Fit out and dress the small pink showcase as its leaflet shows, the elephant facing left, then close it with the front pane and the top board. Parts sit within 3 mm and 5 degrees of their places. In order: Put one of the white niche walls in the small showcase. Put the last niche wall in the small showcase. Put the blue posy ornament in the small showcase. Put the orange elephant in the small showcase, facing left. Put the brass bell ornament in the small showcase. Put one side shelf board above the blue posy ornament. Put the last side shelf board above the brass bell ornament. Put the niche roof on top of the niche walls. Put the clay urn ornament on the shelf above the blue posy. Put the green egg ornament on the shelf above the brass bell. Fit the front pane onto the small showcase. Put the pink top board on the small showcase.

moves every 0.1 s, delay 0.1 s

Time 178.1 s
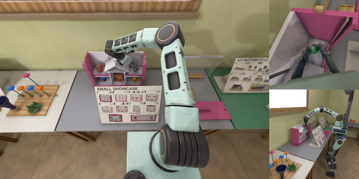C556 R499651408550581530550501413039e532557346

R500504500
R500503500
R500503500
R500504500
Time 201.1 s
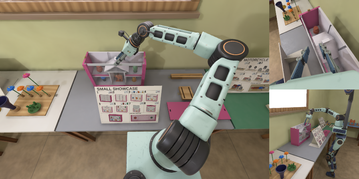C556 R472620392441579518524495597044e586560329

R529491499503518497500
R530491500502518497500
R531491500502518497500
R534491500502519497500e503465471
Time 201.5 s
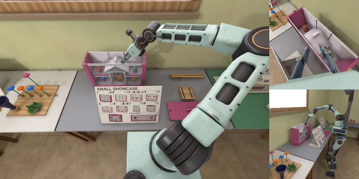C556 R483616392451580535546490588044e589548320

R535492500502519497500e500468471
R537493502502518498500e498469471
R538493502501518498500e496472473
R539494502500518498500
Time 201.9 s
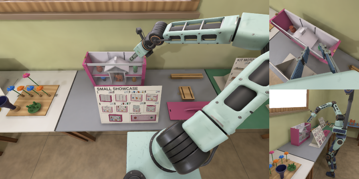C556 R499613392465580549569486571044e589533306

R541495504500519499500
R542497505500519499500
R544499506501518499500e496487483
R545503507501519500500
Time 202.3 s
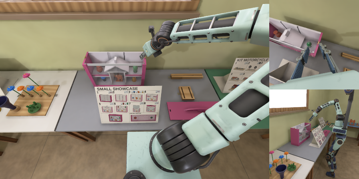C556 R517611394482580557586485549044e587523296

R545506507500519501500
R545509506500518501500
R545512505500518502500e501499495
R543515502500519503500e504502497
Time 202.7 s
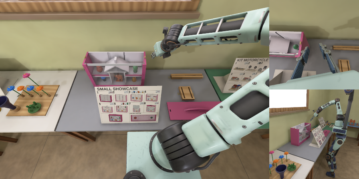C556 R537614397496580561596487523044e587520291

R541517498501519503500e505504498
R539519494501518502500e506505499
R538522491501519503500
R536523488501519503500
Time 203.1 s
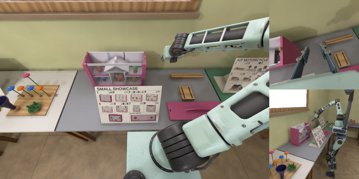C556 R555622395510579560600492495044e589522290

R533523485500518503500
R531523482501518503500e513513499
R530524480501519502500e514515500
R529525477501519502500e513515500
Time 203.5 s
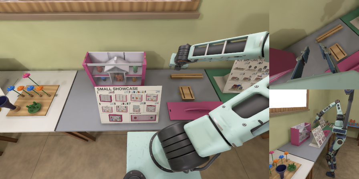C556 R570633388522579557595497467044e594526289

R527524476501518502500e512514500
R526523475500519501500e512515501
R525523474500519501500e511516502
R525524473501519501500
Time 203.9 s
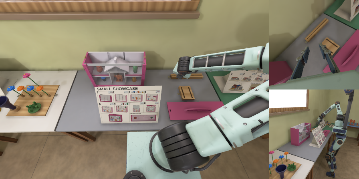C556 R582643378535579550582500442044e600533289

R525524472501519501500
R524524472500518500500
R524524471500519499500
R523523470500519499500
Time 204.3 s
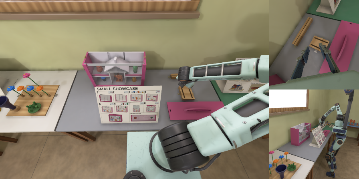C556 R593654366547579539562502422044e605540289

R522523470500519500500e510521502
R522523470500519499500e511522501
R522523470499518498500e510522502
R521523470499518498500
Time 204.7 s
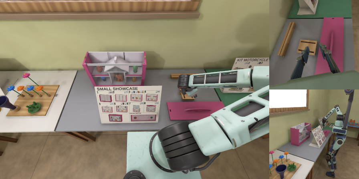C556 R603664353557578525537502407044e609549290

R521523469499519499500
R519522471499518499500
R517520473499516498500
R513515481499511498500
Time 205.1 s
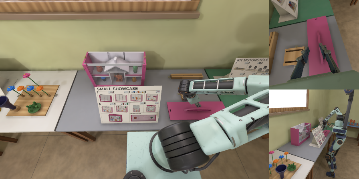C556 R612674340563578507511501401044e613558290

R509510487499507499500
R504505493500504500500
hold
hold
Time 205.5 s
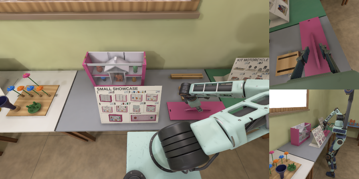C556 R615678335564577501501500400044e614563289

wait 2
R503506501
R507513502500499499500e503512501
R509516502e503515501
R508517501e503514500
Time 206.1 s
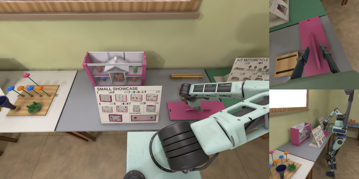C556 R617681335564576501501500400044e615565290

R507516501
R506515500
R506512500
R504510500
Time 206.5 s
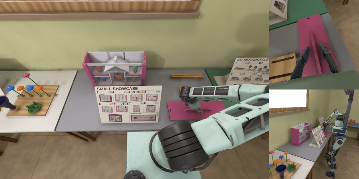C556 R620687336565576501502500400044e616570290

R502506500
hold
hold
hold
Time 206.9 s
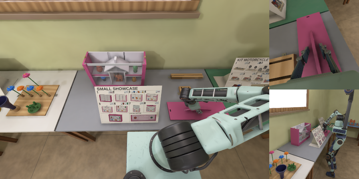C556 R621690336565576501502500400044e616573290

hold
R500500500500500500460
R500500500500500500460
R500500500500500500460
R500500500500500500463
hold
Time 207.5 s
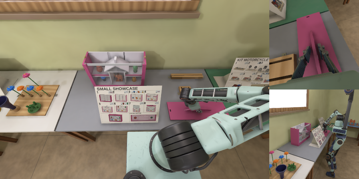C556 R621690336565576501502500400018e616572290

hold
hold
hold
R500496500
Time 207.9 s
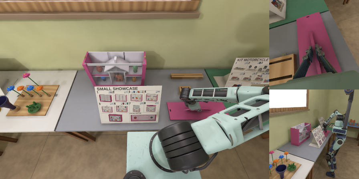C556 R621690336565576501502500400011e616572290

R500490500
R501482500
R501478500
R500477501
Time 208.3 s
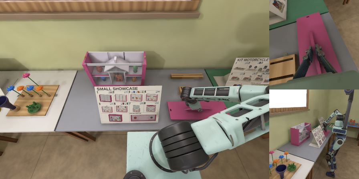C556 R621687335564577501502500400011e616569289

R499481501
R499486500
hold
hold
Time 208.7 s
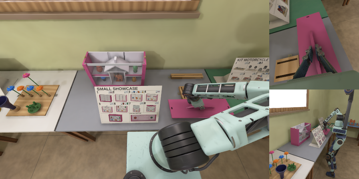C556 R621679336564577501502500400011e615562287

R500499500
hold
R500493501500498500500
R499483503500494500500e499487490
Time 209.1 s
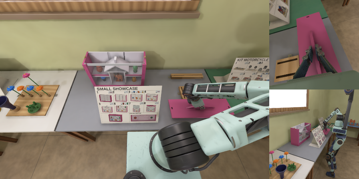C556 R621679336564576501502500400011e615562287

R498472508500490500500
R497462514500486500500
R495457521500483499500
R493456526500482499500
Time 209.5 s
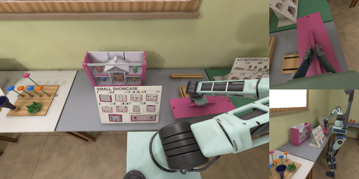C556 R620668339563577511517500401011e613552281

R490457529500482499500e483464487
R489457529500482499500
R486459529501482499500
R484461530501482499500
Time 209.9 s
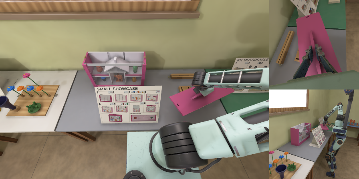C556 R616650351557577528544500410011e605535275

R481462529500482499500
R479463528500482499500e480476490
R476466524501482499500e481480489
R473467522501482500500
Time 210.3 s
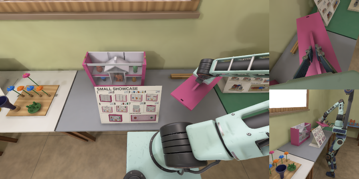C556 R608634364547578542568499426011e595522270

R468469520501482500500
R465470518501482499500
R462473514501482499500
R459475511501482499500e481487491
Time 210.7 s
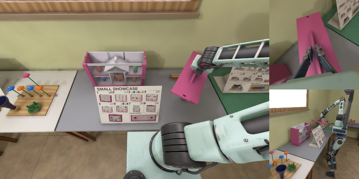C556 R594621373533577554586500449011e585512266

R456478509501482500500e486491491
R455480507501481500500e488494491
R453482506501481500500e496498492
R453485504501482500500e506504494
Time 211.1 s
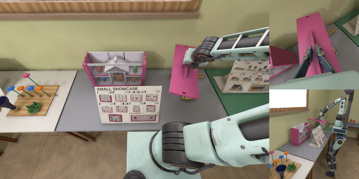C556 R575612377516577562597500475011e578508262

R453487503501482500500e514509496
R453489502500482500500e519513499
R452491501500481501500e521516504
R453492501501481501500e522517508
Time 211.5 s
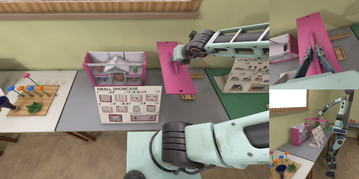C556 R554606378499577563600499503011e583511261

R454493501501481501500e521517513
R455495501501481501500e519518518
R456497501501481501500e517519521
R457498500501482500500e516520525
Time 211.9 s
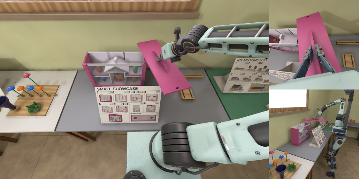C556 R534604379480577560595499532011e592518267

R459499500500482500500e515521528
R460499501501482501500e513522530
R462500502501482501500e511524532
R462500502501482501500e508524534
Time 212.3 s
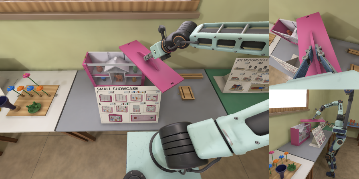C556 R515604379464577552582499558011e598528280

R462501501501481501500e505526535
R463501501501481501500
R464501502501482501500
R465501503501483501500
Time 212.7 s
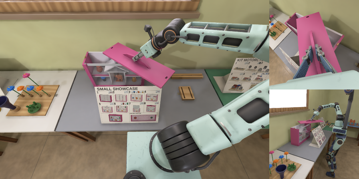C556 R498605380450577539561500579011e601539296

R465503502500482501500
R467503502500482501500
R466503502501482501500
R466503502501482501500
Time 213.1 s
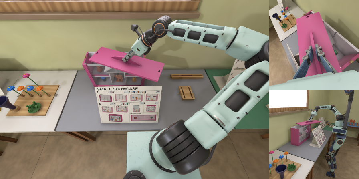C556 R483607381440577523536500593011e597551313

R468504502501483501500
R471503503501485501500
R476502502501487501500
R483501502501491501500
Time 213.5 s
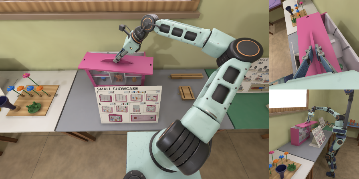C556 R469609382436577507510500600011e587561328

R490500501501495501500
hold
R500498499500500500500
hold
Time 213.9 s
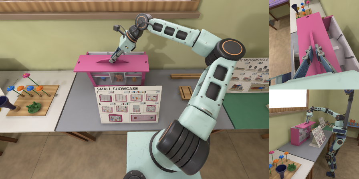C556 R463610383435576501500499600011e582564333

R501498500
hold
hold
R501498500500499500500
hold
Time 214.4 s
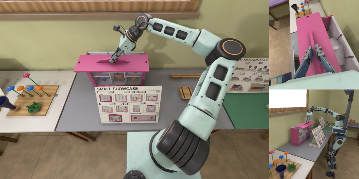C556 R463610383435576501500499600011e582564333

hold
R500498499
hold
R500499501
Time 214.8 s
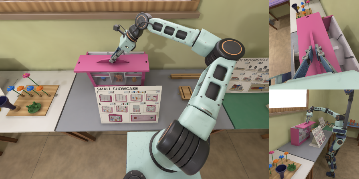C556 R464610383435576500499499600011e581564333

R501499509
R501499518
R500500525
R500501526500501500500
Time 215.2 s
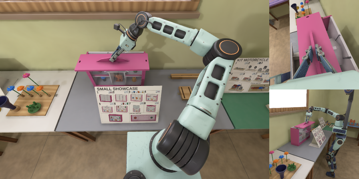C556 R464610387436576500499499600011e579565335

R500501526
R500502525500501501500
R500502522
R501503519
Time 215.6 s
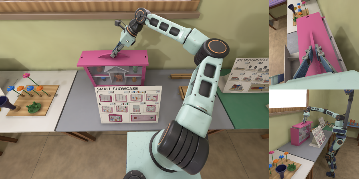C556 R463611399435576499499500600011e573568339

R501503515
R500504511
R500501506
hold
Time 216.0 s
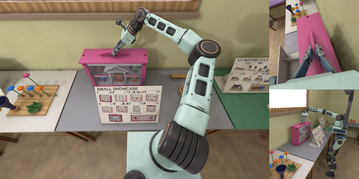C556 R463614406435576500500500600011e569571342

hold
hold
hold
hold
hold
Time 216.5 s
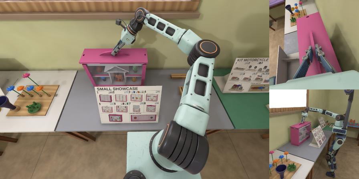C556 R463614406435576500500500600011e569571342

R501497500
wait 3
R500499499
hold
R501501500
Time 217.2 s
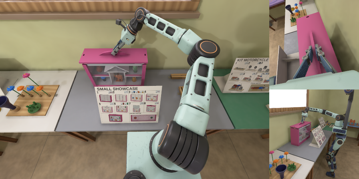C556 R463614406435576500500500600011e568571342

R501501500
R501502499
R501502499
R501503500
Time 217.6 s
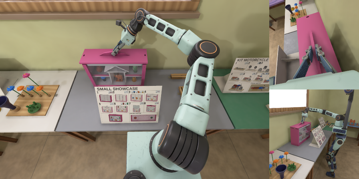C556 R463615406435576500500500600011e569571342

R500503499
R500503499
R500503499
R500503499
